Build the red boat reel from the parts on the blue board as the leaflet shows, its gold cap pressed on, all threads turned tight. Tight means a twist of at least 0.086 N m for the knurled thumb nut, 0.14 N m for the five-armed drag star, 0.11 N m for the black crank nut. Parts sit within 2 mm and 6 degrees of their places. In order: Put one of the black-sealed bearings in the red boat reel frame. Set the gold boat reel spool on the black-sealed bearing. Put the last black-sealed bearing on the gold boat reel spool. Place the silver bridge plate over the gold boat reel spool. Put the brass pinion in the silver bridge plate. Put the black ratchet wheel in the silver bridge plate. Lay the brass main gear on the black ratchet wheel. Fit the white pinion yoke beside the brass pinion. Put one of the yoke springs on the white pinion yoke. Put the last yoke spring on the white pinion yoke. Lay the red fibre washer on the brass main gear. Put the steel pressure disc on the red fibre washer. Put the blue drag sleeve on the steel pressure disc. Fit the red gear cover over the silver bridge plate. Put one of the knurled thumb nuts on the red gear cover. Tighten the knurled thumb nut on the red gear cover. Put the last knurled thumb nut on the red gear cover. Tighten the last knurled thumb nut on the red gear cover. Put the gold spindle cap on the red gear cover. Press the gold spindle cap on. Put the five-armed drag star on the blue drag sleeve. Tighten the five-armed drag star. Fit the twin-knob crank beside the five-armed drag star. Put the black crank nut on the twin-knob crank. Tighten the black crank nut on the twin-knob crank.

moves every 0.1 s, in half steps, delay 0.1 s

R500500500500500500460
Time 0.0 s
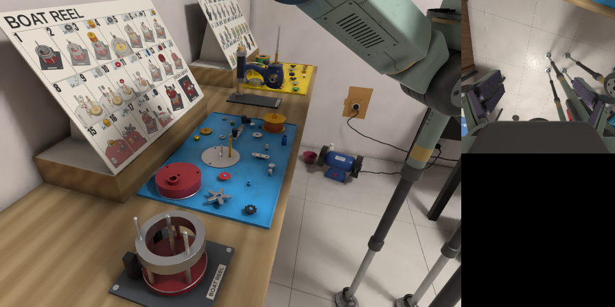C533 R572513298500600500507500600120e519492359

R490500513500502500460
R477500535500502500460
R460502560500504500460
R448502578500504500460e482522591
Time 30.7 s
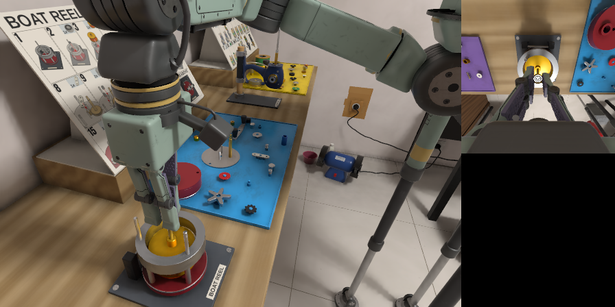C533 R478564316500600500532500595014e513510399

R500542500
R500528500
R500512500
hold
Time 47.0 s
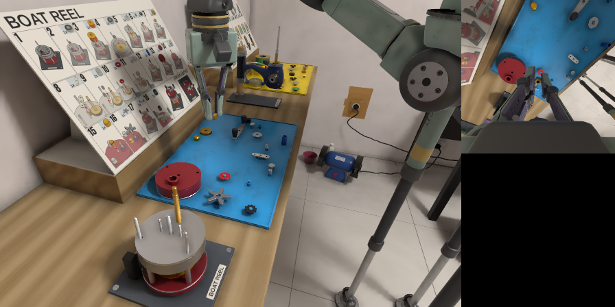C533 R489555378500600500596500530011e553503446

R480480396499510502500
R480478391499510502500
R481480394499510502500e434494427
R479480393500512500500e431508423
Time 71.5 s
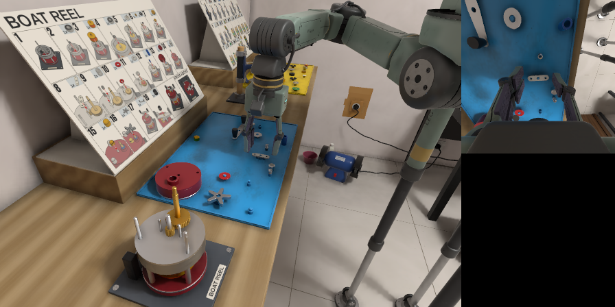C533 R518586394500600500593500463054e577527462

R500510500
hold
hold
R500500500
R500500500500500500460
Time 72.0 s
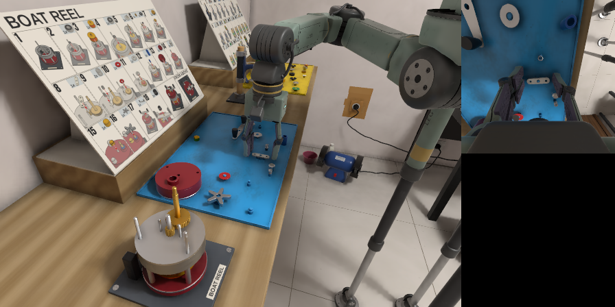C533 R518588393500600500593500463054e577528462

R500500500500500500460
R500500500500502500460
R500500500500502500460
R500500500500500500460
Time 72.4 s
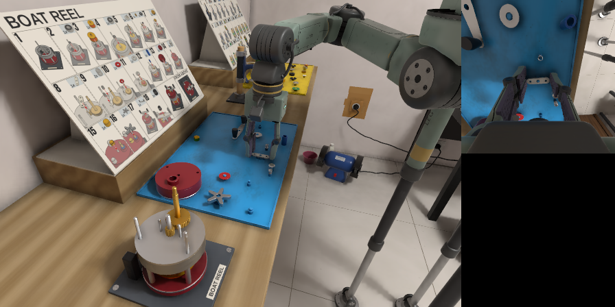C533 R518588393500600500592500462044e577528462

R500500500500498500490
R500500500500500500490
R500500500500500500490
hold
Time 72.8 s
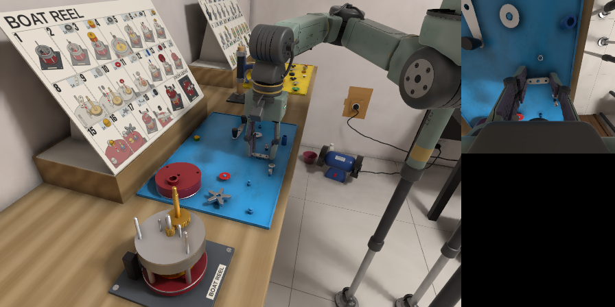C533 R518588393500600500593500462042e577528462

hold
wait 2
R499472497e495492497
R497444494e491478495
R489426482
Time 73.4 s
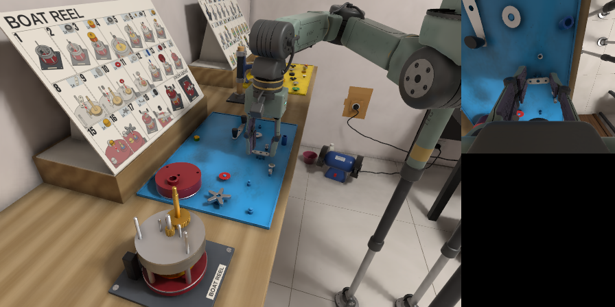C533 R518584393500600500593501462042e577527462

R482422467
R471424446
R463436428
R455448414
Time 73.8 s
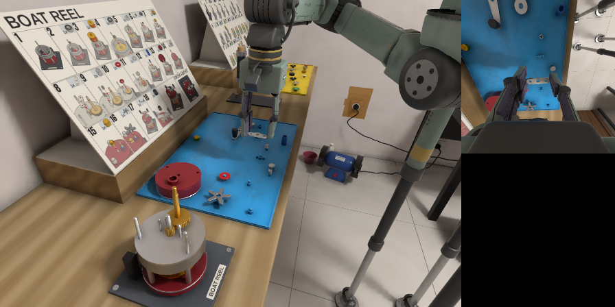C533 R513568384500600500593500462042e569518458

R453458410
R452464407
R452464407
R452464407
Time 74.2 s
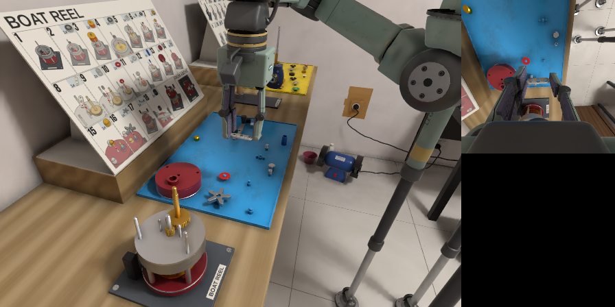C533 R503559365500600501593500462042e548509445

R451464409
R451464409
R451464409
R451468409
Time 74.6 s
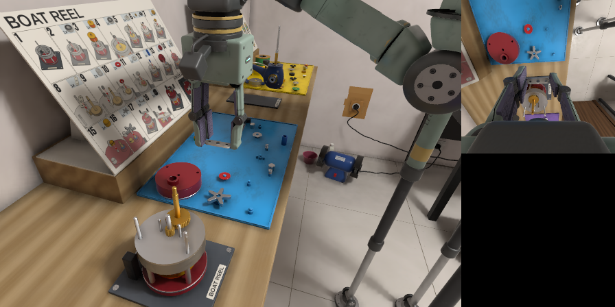C533 R491550342501600501593500462042e529501423

R452474407
R453492410
R454512413
R464528435
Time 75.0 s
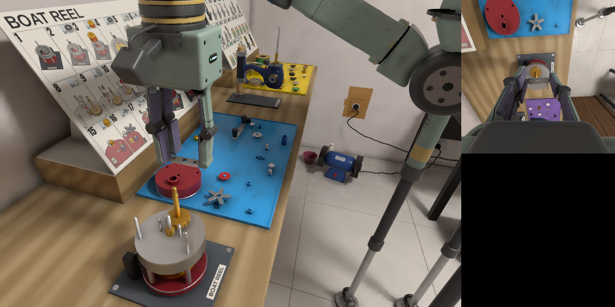C533 R482547325501600501593500462042e521499408

R478534462
R490524485
R497510498
hold
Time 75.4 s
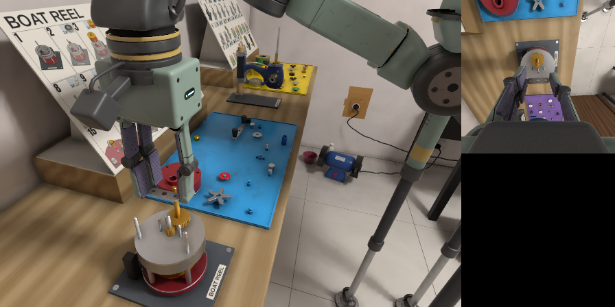C533 R478553317500600500593500462042e516502399

hold
R500510500500498500500
R500520500
R500534500
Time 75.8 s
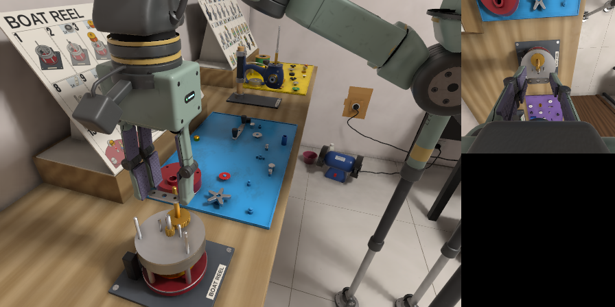C533 R478554317500600500593500463042e516502399

R500542500
R500536500
R500522500
R502520501
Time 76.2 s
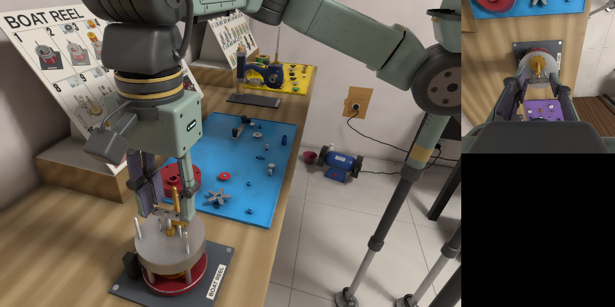C533 R478562318500600500593500463042e515506400

R500526500
R498528499
R500520500
R500510500
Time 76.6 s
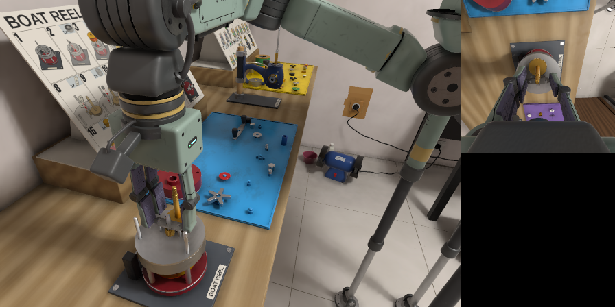C533 R478566318500600500593500463042e514508400

R500504500
hold
hold
R500500500500500500510
R500500500500500500506
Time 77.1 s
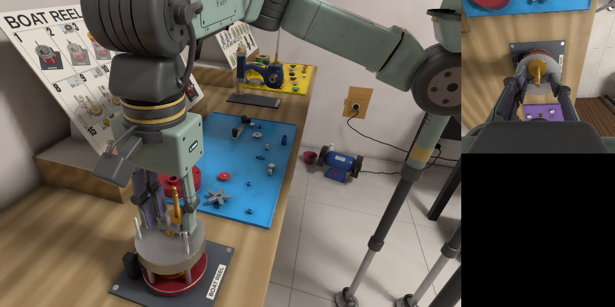C533 R478567318500600500593500463042e514508401

hold
hold
hold
hold
R500472500
